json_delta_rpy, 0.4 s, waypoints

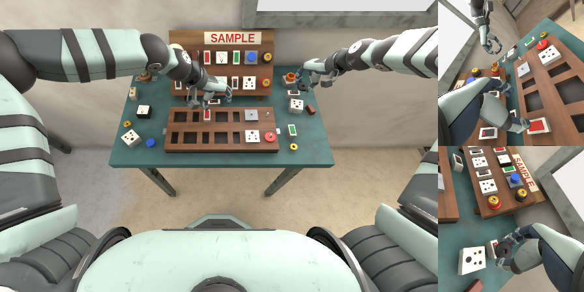R 599 -293 87, 0 0 -100, 87 50 0, 30, tips 13 16 105, 20 60 106, 5 59 105, -8 34 49. L 514 6 90, 0 0 -100, -44 90 0, 60, tips 13 -3 104, 20 -76 105, 5 -76 105, -8 -34 55. Base. Head 0 63. Camera 118 -1 571, 45 0 -89, 0 -100 0

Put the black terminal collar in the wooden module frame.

{"right": {"position": {"x": -53.8, "y": 74.4, "z": 10.2}, "rotation": {"roll": 0.0, "pitch": -0.3, "yaw": 0.5}, "grip": 0.19, "thumb": {"thumb_x": 1.0, "thumb_y": 18.5, "thumb_z": -4.5}, "index": {"index_x": -1.4, "index_y": -9.7, "index_z": -2.1}, "middle": {"middle_x": 0.0, "middle_y": -8.5, "middle_z": -3.0}, "ring": {"ring_x": 0.0, "ring_y": 1.0, "ring_z": -1.3}}, "left": {"position": {"x": 10.4, "y": 113.3, "z": -4.4}, "rotation": {"roll": -0.1, "pitch": 0.0, "yaw": 26.1}, "thumb": {"thumb_x": 0.1, "thumb_y": -0.1, "thumb_z": 0.0}, "index": {"index_x": -0.1, "index_y": 0.6, "index_z": 0.0}, "middle": {"middle_x": 0.0, "middle_y": 0.3, "middle_z": 0.0}, "ring": {"ring_x": 0.0, "ring_y": 0.0, "ring_z": 0.1}}, "base": {"forward": -0.3, "left": 0.7, "turn_left": 0.0}, "head": {"pan": -0.2, "tilt": -0.1}}
